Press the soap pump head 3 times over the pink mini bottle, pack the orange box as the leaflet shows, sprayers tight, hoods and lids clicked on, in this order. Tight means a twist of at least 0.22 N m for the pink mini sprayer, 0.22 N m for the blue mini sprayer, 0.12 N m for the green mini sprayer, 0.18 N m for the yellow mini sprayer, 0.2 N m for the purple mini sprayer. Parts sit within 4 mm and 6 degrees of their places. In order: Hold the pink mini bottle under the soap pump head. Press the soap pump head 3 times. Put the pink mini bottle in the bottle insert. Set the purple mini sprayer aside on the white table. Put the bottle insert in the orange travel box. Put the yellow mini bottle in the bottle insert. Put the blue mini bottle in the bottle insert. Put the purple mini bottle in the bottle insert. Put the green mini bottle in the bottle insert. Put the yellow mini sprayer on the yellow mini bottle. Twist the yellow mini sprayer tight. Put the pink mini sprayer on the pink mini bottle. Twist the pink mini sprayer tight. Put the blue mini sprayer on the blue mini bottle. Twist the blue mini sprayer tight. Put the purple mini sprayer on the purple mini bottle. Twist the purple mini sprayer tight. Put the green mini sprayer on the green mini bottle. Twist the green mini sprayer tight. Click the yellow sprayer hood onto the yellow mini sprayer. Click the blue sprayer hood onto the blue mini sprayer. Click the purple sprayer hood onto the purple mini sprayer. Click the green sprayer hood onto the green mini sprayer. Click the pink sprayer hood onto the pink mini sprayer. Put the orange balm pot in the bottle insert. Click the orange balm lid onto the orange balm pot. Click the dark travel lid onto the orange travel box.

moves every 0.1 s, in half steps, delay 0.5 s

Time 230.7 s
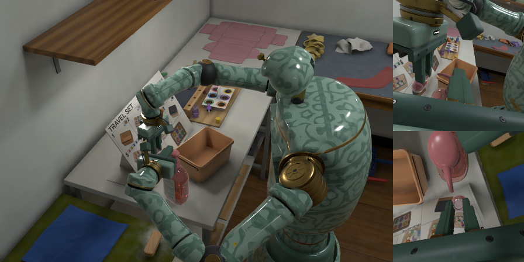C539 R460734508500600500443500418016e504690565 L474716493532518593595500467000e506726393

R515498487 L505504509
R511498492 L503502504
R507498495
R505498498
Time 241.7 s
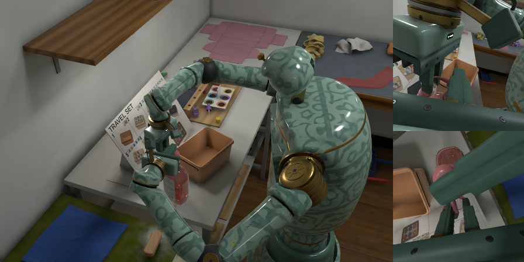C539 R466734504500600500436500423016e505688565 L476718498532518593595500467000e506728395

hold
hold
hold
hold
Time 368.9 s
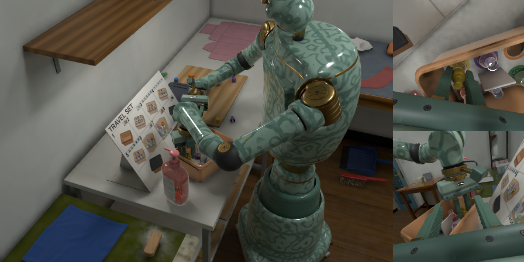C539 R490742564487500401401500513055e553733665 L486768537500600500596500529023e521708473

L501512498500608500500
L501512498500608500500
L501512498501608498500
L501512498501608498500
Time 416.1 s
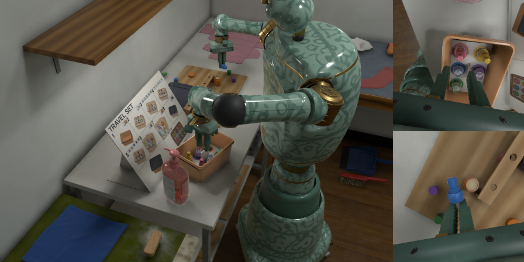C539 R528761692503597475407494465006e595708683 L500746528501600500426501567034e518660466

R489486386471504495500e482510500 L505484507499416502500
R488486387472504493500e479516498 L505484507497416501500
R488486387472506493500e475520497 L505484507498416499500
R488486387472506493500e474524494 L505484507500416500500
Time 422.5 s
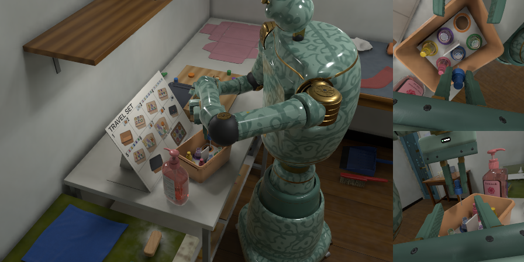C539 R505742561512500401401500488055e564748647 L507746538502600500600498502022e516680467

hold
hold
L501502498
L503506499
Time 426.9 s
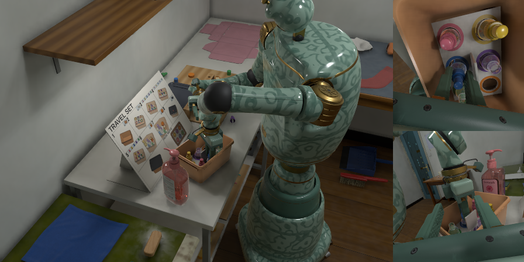C539 R504742564513500401401500487055e564747648 L507768538499600501477499597022e513663487

L504512495496506498500
hold
hold
L504504495
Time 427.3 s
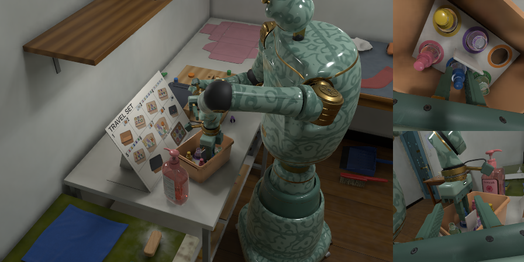C539 R505742564513500401401500487055e564747648 L507768538499600501550499587022e513662487

L504496495498496499500
L502480496498486499500
L500464500500472500500
L502454501500448500500
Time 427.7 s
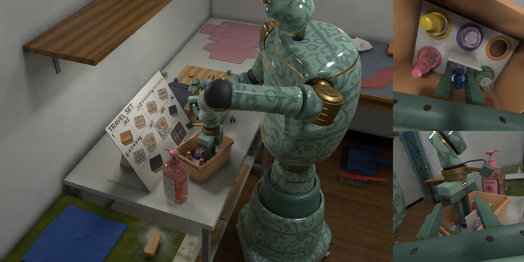C539 R505742564513500401401500487055e564747648 L507768539499600501554500584022e513662487

L500450500500430500500
L500448500500422500500
R501500498 L502450501498420499500
R502500492 L500450500498420499500
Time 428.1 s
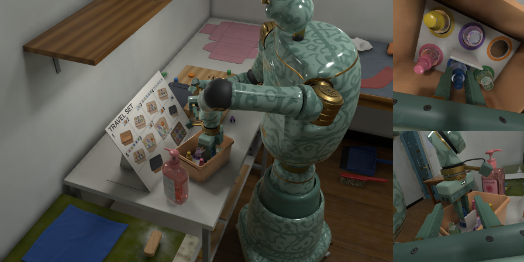C539 R504742564513500401401500487055e564747648 L507767538500600500550500587022e513661487

R503500484 L500448500500420500500
R507500468 L500450500499420502500
R508500453 L500450500497418501500
R508500442e495516460 L500450500498418499500
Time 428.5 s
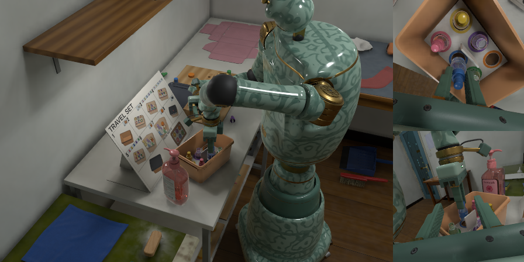C539 R504742564513500401401500487055e564747648 L507756538500600500504500600022e515655482

R509500435e496518454 L500450500500422500500e518468491
R512500435e498516454 L501460498500438500500
R512500439500500500500e496512458 L503472499500450500500
R509498444e497510461 L500486500500434500500
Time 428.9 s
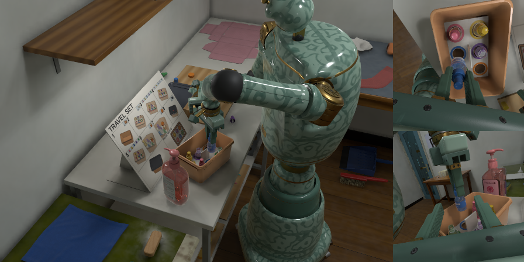C539 R505742560513500401401500487055e563748646 L507745538500600500446500584022e518649479

R507498450 L500496500497412501500
R505500458 L500500500497404501500
R505500467 L502500501499402502500
R504500478 L502498501499400502500
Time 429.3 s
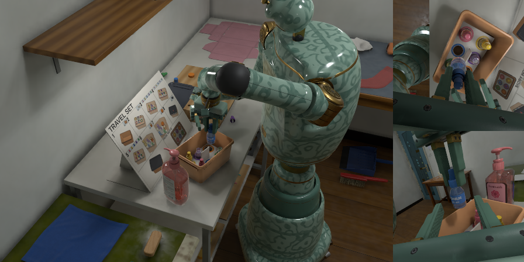C539 R507742545513500401401500487055e562752634 L508734538500600500408500538022e522642476

R504500487 L500498500500400500500
R503500495 L500500500500402500500e503494504
R501500498 L500500500497402501500
L502500501497400501500
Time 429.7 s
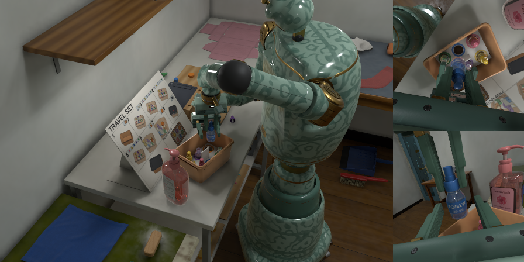C539 R508742534513500401401500487055e561754628 L507733538500600500403500474022e522642477

L502498501499408502500
L501500498500442500500
R500498500500500500460 L500500500
R500498500500500500460
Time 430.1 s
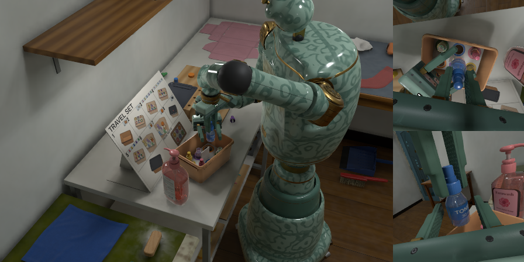C539 R509742531513500401401500487055e561754627 L507733538500600500447500415022e522641478

R502500501500500500460 L502498501500500500500
hold
hold
R500500500
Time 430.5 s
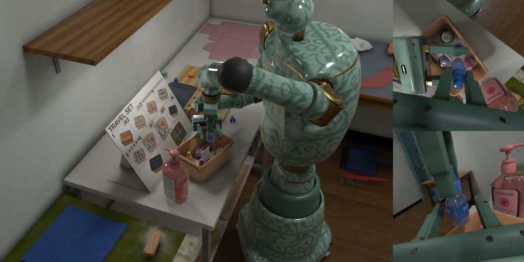C539 R509742531513500401401500487054e561754627 L507733538500600500499500400022e522640477

hold
hold
hold
hold
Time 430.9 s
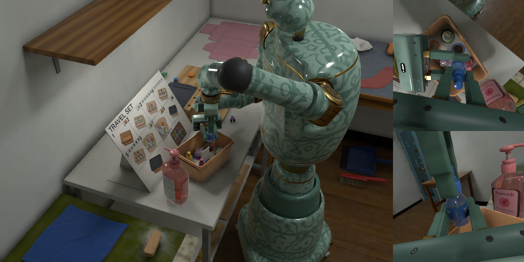C539 R509742531513500401401500487031e561754627 L508733538500600500499500400022e522640478

L500498500500540500500
L500498500500582500500
L500498500501596498500
L502498501503598499500
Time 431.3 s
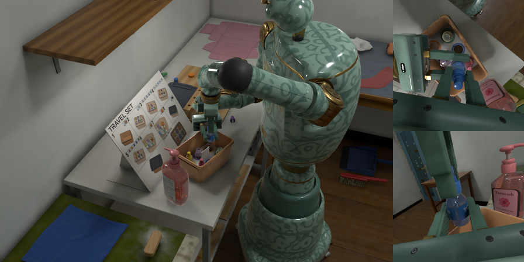C539 R509742531513500401401500487031e561754627 L507733538500600500499500400022e522640478

L502498501503598499500
L502498501501598498500
L502498501501598498500e500498504
L502498501503598499500
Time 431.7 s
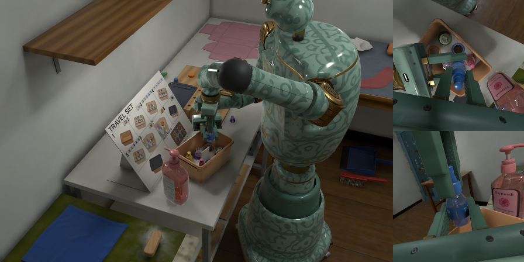C539 R509742532513500401401500487031e561754627 L507733538500600500469500405022e522641477

L504498502503598499500
L504498502501598498500
L504498502501598498500
L504498502502598496500
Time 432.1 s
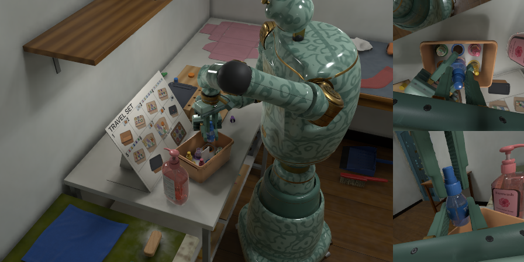C539 R509742532513499401401500487031e561754627 L507733538500600500409500459022e522641477

L504498502502598496500
L504498502501598498500
L504496502501598498500
L506496501501598498500
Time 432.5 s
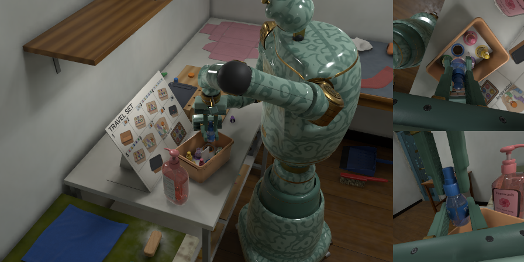C539 R509742532513500401401500487031e561754627 L507733538499600500402499522022e522642477

L506498501502600496500
L504498500499602497500e501496503
L503498499499602497500
L502498501501596498500
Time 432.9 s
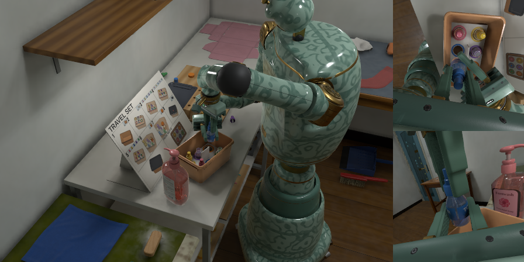C539 R509742532513500401401500487031e562754627 L507733538499600500442500582022e522643476

L502498501501562498500
hold
hold
L502498501502504501500
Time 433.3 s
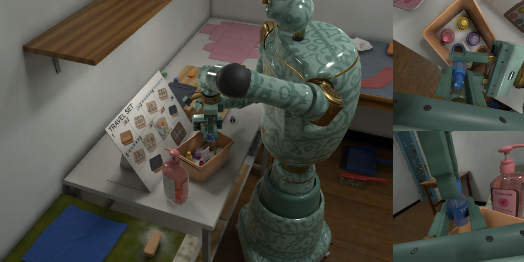C539 R509742531511500401401500489030e562754626 L507733538500600500511500599023e522643476

hold
hold
R503500499500496500519
hold
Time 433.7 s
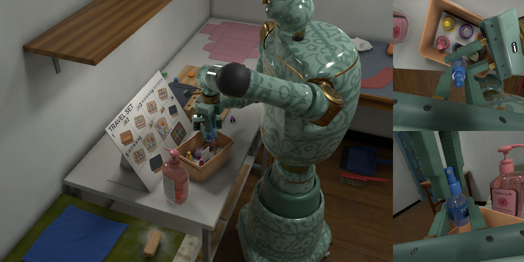C539 R509742532511500401401500489029e562754627 L507733538501600500552500585023e521643476

hold
hold
hold
R500498509
